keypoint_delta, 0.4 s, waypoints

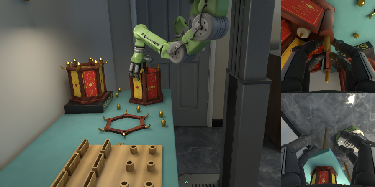R 280 263 1639, 0 100 0, 85 0 -52, 51, tips 18 -33 147, 18 33 147, -18 32 146, -18 -32 146. L -38 295 1220, -15 98 13, -61 1 -79, 5, tips 18 10 147, 18 -11 147, -18 -11 146, -18 10 146. Base. Camera 455, -2 31 95, 100 6 0

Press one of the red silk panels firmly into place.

R500500500t500499500i500500500m500500500r500500500 L500500500490500487509500512t500509500i500492500m500492500r500508500 B500500500
